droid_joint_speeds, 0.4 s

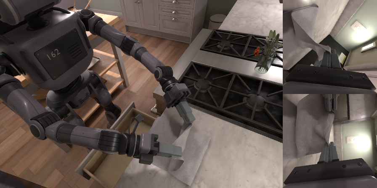R joints 61 7 -30 46 -128 32 -113, 769 -111 1043, 83 45 -32, 29 14 95, 6. L joints 69 3 -54 40 73 -20 -87, 757 12 1055, 78 -57 -25, 45 24 86, 6. Torso joints 420. Camera 833 -293 1537, -45 50 -74, 83 55 -13

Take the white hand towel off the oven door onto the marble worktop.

[-0.28, 0.19, -0.09, 0.52, -0.24, 0.32, 0.37, 1.00, -0.12, 0.17, -0.02, 0.25, 0.35, -0.41, -0.83, 1.00, 0.000]
